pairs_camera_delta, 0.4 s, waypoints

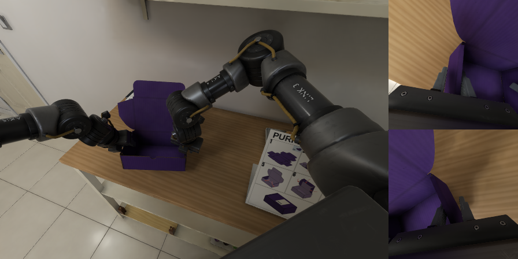R -30 79 718, -3 39 92, 93 34 -11, 29. L -268 62 709, 15 29 95, 99 -13 -12, 29. Base. Head -24 46. Camera 672, 0 -69 -72

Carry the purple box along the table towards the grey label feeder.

R: position x=+3 y=+1 z=+3 rotation rx=-0.2 ry=+1.7 rz=+0.0 grip=+8 | L: position x=-4 y=-1 z=-1 rotation rx=+0.0 ry=+1.0 rz=+0.0 grip=-1 | base forward=+1 left=+0 turn_left=+0.0 | head pan=+0.2 tilt=+0.0
